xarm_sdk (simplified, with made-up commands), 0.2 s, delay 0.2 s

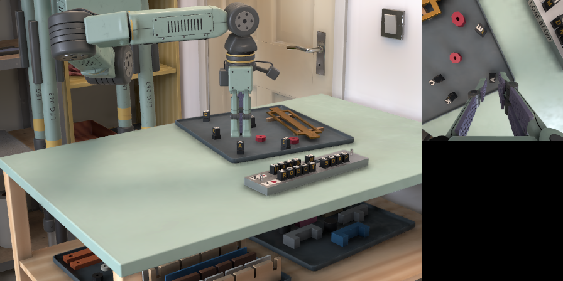R 625 195 68, 0 0 -100, 90 -45 0, 23. Base. Camera 2009 -460 534, -88 37 -31, 39 92 -2
arm.set_servo_cartesian([624.6, 194.8, 68.1, -179.9, 0.1, 63.5])
arm.set_gripper_position(165)
base.move(0.0, 0.0, 0.0)

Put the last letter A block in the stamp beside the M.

arm.set_servo_cartesian([623.3, 193.2, 46.2, -179.8, 0.1, 63.6])
base.move(0.0, 0.1, 0.0)
